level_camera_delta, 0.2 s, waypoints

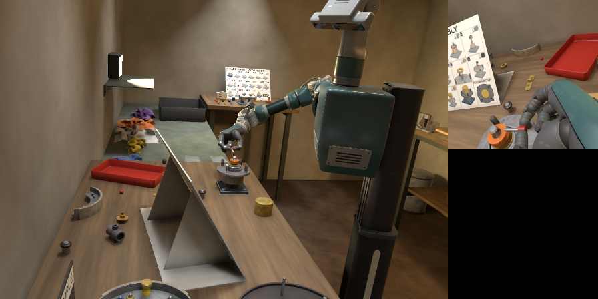R 62 424 1362, 17 53 -83, -98 0 -20, 0, tips 18 34 106, 19 55 109, 6 44 67, -10 41 59, -21 41 53. Base. Camera 555, 2 29 96, 100 -8 0

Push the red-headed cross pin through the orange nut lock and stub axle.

R500499500500500500501t500502499i500496498m500500500r500500500l500500500 B500500500
